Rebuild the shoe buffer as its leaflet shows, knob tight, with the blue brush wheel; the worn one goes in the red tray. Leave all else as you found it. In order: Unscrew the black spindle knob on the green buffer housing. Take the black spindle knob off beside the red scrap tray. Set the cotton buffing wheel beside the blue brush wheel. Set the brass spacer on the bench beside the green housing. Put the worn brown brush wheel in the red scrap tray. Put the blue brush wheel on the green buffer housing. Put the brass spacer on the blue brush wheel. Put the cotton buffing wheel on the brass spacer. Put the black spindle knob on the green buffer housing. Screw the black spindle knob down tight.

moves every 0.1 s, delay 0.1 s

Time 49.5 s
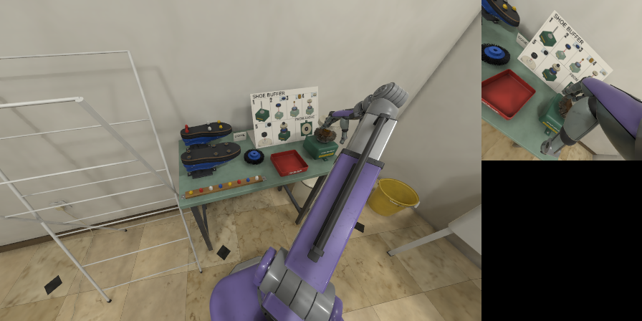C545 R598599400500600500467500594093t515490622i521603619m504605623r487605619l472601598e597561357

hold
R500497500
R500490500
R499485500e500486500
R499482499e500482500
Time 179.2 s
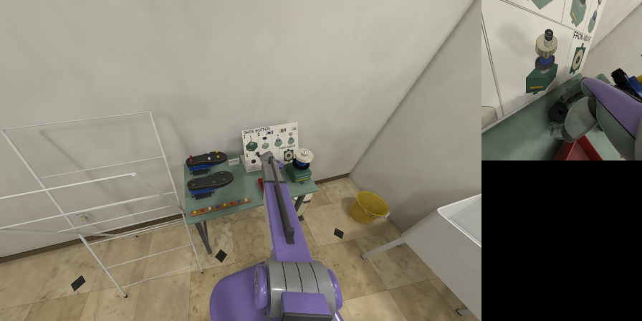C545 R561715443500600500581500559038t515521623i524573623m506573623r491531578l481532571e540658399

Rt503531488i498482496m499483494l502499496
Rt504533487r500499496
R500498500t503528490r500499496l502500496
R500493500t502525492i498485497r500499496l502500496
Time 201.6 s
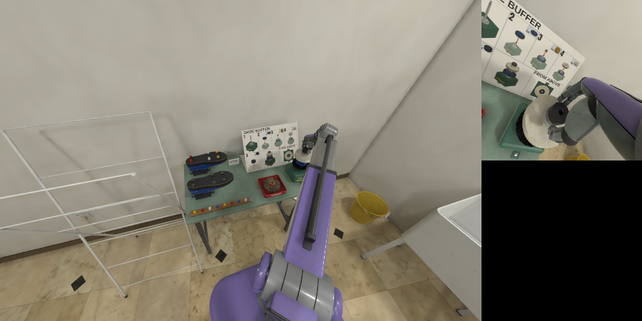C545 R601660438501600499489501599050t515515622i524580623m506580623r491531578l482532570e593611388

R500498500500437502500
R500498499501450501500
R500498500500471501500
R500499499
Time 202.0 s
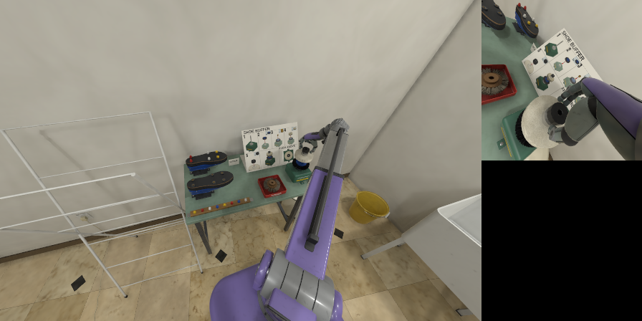C545 R601659438501600501425500566050t515515622i524580623m506580623r491531578l482532570e610611399

hold
R500499499500500501500
hold
hold
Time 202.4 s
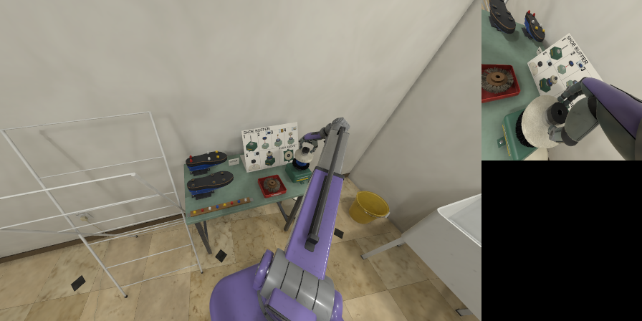C545 R601659438500600500423500563050t515515622i524580623m506580623r491531578l482532570e612611402

R499500499t500501500i500498500m500498500
R499500499500501500500t500505500i500495500m500495500
Rt500508500m500495500
R500499499500501500500t500509500i500495500m500495500
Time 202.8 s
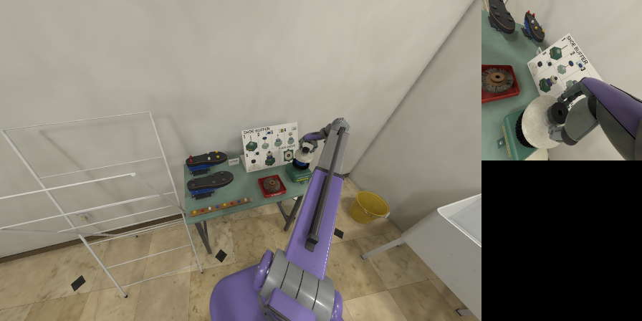C545 R601660438500600500423500564047t515516622i524578623m506578623r491531578l482532570e612611401

Rt500496500i500495500m500495500
R499499500500501500500t500500499i500498499m500498499r500500499
R499499500500504500500t501514496i499493499m500493498r500499496l501500498
R499499500500510500500t503531490i498484497m499485495l501499496
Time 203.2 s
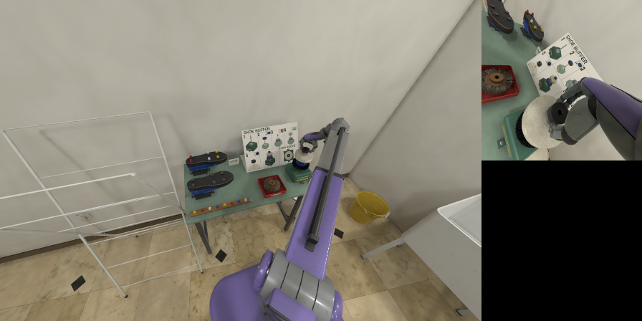C545 R601660438500600500424500565039t515519622i524572623m506572622r491531578l482532570e612611401

R499499499500528500500t505539484i498479495m499480493r500499496
R499499500500547500500r500499496l501499496
R500499499500559499500t505538484i498480495r500499496l502500496
R500499499500563499500t505534487i497482496m499483494r500499496
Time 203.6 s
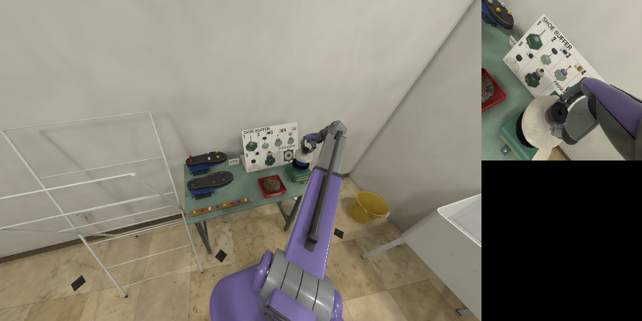C545 R601660438499600499459501591033t514521621i524570623m506569622r492530573l483531565e606611395

R500499499501562499500t504529490i497485497m500486496r500499496l501500496
R499499500501562499500t504522494i498488498m500489497r500499496l500499496
R499500500500562499500t503516496i499491499m500493498r500499496
R499500500500562499500t503511498i499494499m500494499r500499496l500500497
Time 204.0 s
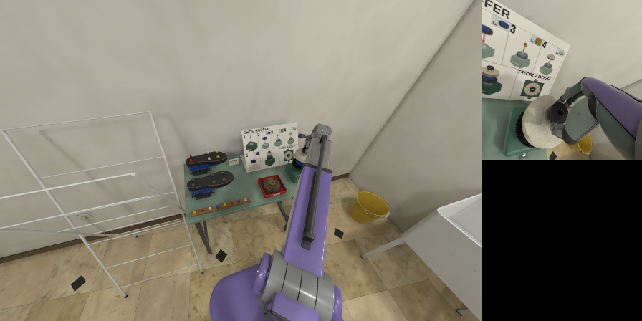C545 R601660438499600499530501595034t514521622i524570623m506570623r492529570l484531560e587611388

R500500500500562498500t503509498i499495499m500496499r500500496
R500500499500562498500t503507499i499497499m500497499l500501500
R500499500499563499500r500501498l500501502
R500499500499563499500t503512497i499494499m500495498
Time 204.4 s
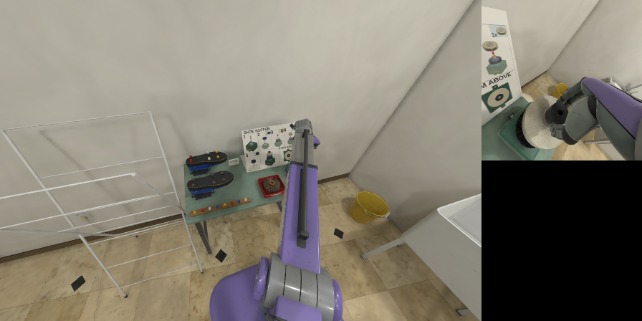C545 R601660438499600501595501533036t514520622i524571623m506570623r492528566l483531557e572611398

R500500500499562499500t503518496i499491499m500492498
R499500500499562499500t505524493i499488498m500489497r500500498l501500500
R500499500499563500500t505525493
R500500500499558501500t505522494r500500497l501500499
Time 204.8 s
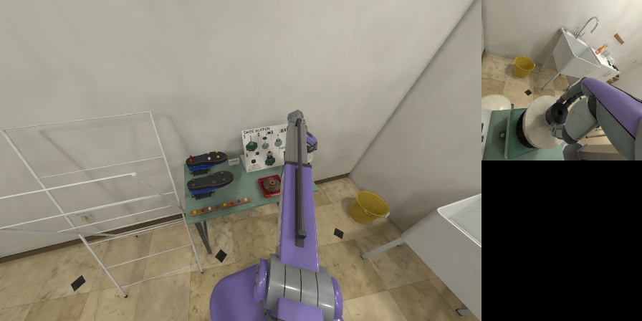C545 R601660438500600502592501461035t514521622i524570623m506570623r492529566l483531558e569611420

R501501500500539501500t505519495i499490498m499490497
R501501500500517500500t504517495i499491498m499492497
Rt504515496i499492498
Rt504514497i499493499m500493498
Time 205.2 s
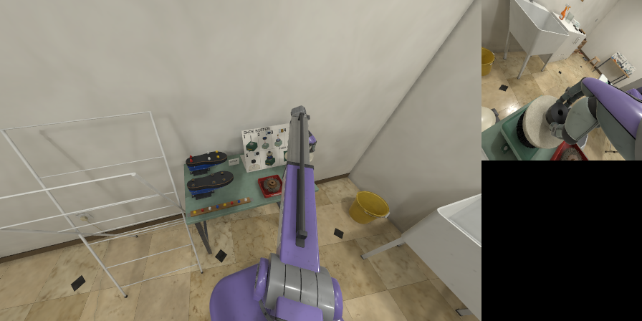C545 R601660438501600502558501419034t514521622i524570623m506570622r492529564l483531557e576611433

Rt505517496i499491499m500492498
R501500500t502509498i499495499m500496499r500500499
Rt499500500i500500499m500499500r500500501
Rt500499500i500501500m500501500r499500500
R501500500499499501500r500500499
R500499500499497501500t501500500i500501500m500501500r500500499
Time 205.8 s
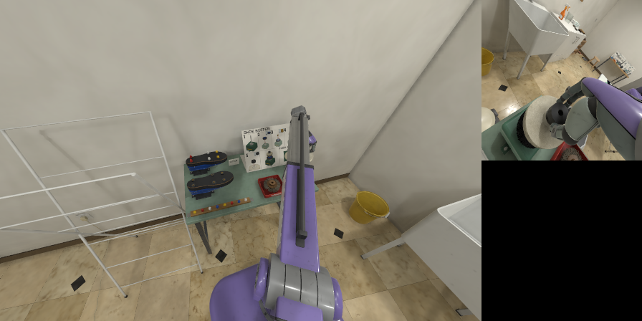C545 R601660438501600502558501419037t513519622i524572623m505571623r492529565l483531557e576611433

R500498500499495500500t501499500i500501500m500501500
R500498499499482500500t501495500i500505500m500505500r500500501l500500501
R500498499500462500500t501495500i500506500m500509500r499501505l499500502
R499499499500446500500t501497500i500506500m501507500r499501506l499500509
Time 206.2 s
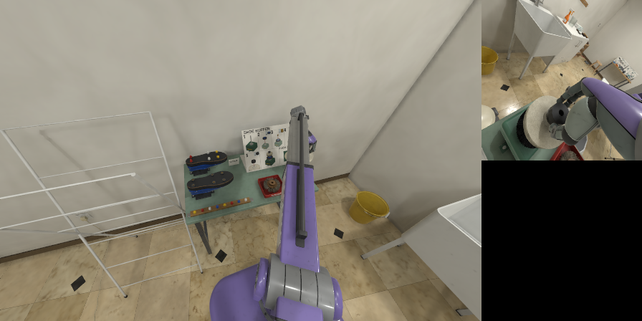C545 R601660438500600500566500425041t514518622i524574623m505574623r493529565l483531557e574611432

R499499499500439500500l500499508
R500499499500437499500r499502508l500501509
R500498499501437499500
R499498499501438500500r500501503l500502505
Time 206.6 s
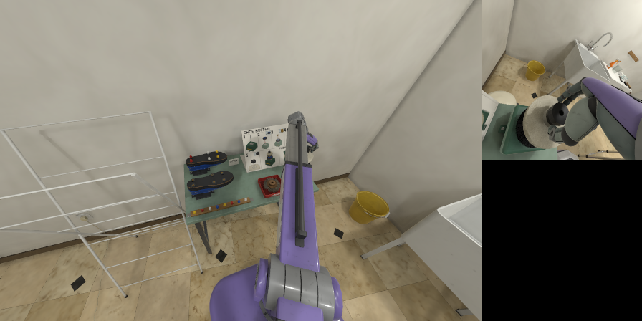C545 R602660438499600499600501492050t515515622i524580623m506581623r492530573l482531565e568611413

R499499499501437500500r500500502
R500499499502437500500r500500501
R500498499502438501500l500500502
R500498499502438501500
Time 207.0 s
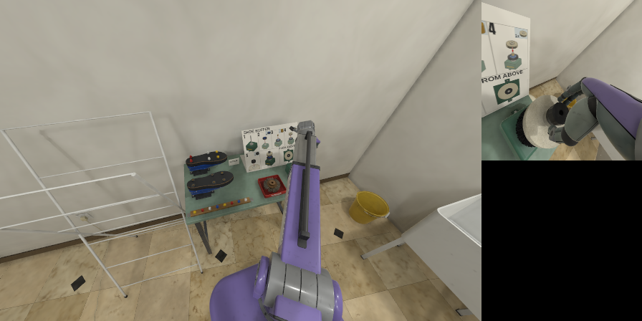C545 R601660438500600498573501568051t515515622i524580623m506581623r491531578l482532570e576611393

R501498499502438501500
R501498499502438501500
R501498500501438501500
R500498500501438501500
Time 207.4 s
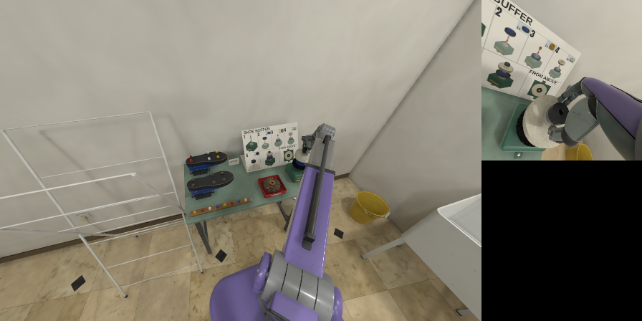C545 R601660438501600499499501600051t515515622i524580623m506581623r491531578l481532571e594611388

R500499500500437502500
R500498499500449502500
R500498500500472502500
hold
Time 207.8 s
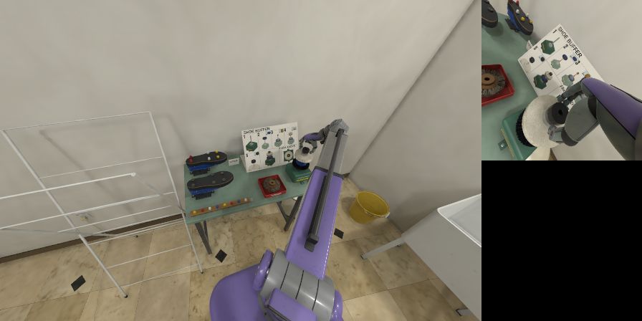C545 R601660438501600500428501570051t515515622i524580623m506581623r491531578l481532571e610611400

hold
hold
Rt500501500i500498500m500498500
R500500499t500504500i500494500m500495500
Rt500508500
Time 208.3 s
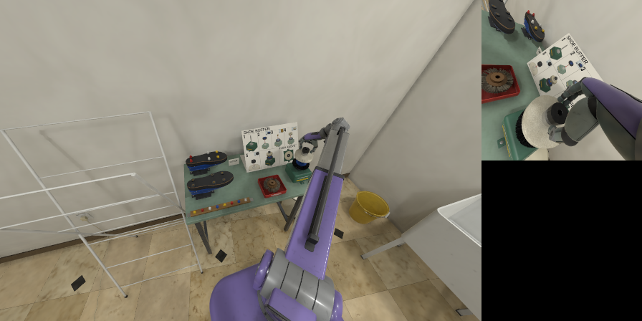C545 R601660438500600500423500564050t515515622i524579623m506580623r491531578l481532571e612611402

R499500499500501500500t500509500i500495500m500495500
Ri500496500m500495500
R499499500500501500500t500495500i500499500m500498500
R499499500500504500500t502511497i499493499m500494498r500499498l501500499
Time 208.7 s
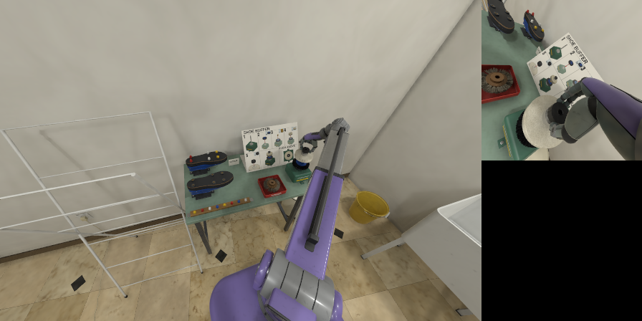C545 R601660438500600500423500564039t515520622i524573623m506575623r491531578l481532571e612611401

R500499500500510500500t503527490i498486497m499487495r500499496l502499496
R500499499500528500500t504538484i498480495m499482493
R500499500500547499500t504536485r500499496l502499496
R499499500500559499500t504537485i498478495m500482494r500499496l502500496
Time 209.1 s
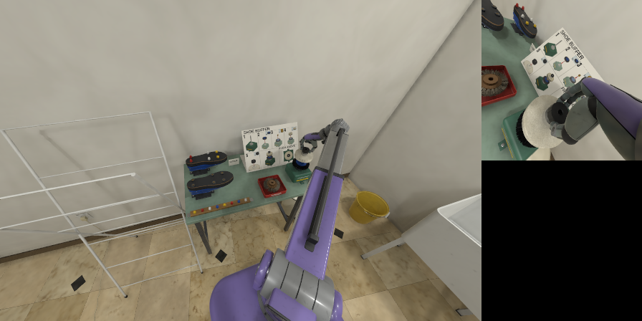C545 R601660438500600499430500571034t515522621i523571623m506570622r491531576l482531568e610611398

R499499500501562499500t504534487i497479495m500483495r500499496l501500496
R500499500501563499500t505530489i497483496m500486495r500499496l501499496
R500499499501563499500t505523493i497488498m499490497r500499496l501499496
R500499499500563499500t505516496i498491498m499493498r500499496
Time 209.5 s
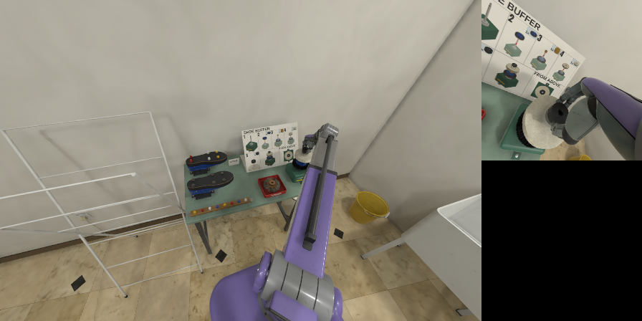C545 R601660438499600499509501600033t513522622i524570623m506570622r492529572l483530562e592611388

R500499499500562498500t504512497i499493499m500495499r500499496l500500498
R500499500500562498500t502508498i499494499m501497499r500499496
R500499500500562498500t502506499i499495500m501498500r500500496l500501499
R500499500499563499500t502509498i499494499m500496499
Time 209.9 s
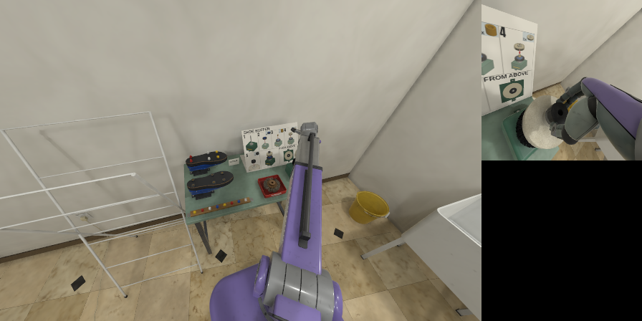C545 R601660438499600500580501560035t514521622i524571623m506570622r492528568l483530559e575611394

R500499499499563499500t503515496i499491498m500494498
R500499499499563499500t503514497i499492498r500501497
R499499500499562499500t504515497l500501500
R499499500499563500500t504520495i498489498m499492498
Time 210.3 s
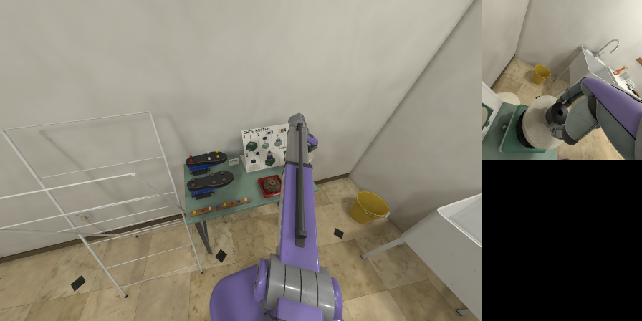C545 R601660438500600501598501481035t514521622i524570623m506570622r492528566l483531557e568611414

R500500500499558501500t505523494i498487498m499490497
R501500500500539501500m500489497
Rt505521494
Rt505519495i498488498m500491497
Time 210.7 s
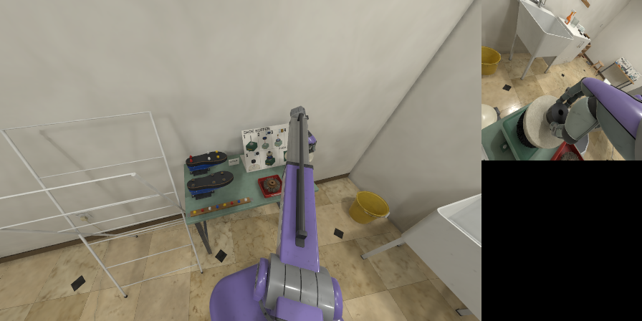C545 R601660438500600502561501421034t514522622i524571623m506570622r492529564l483531557e575611432

Rt505515496i498490498m500492498
R501500500499500500500t504513497i498492498m500494498
Rt504511498m500495499
Rt504511498i499493499
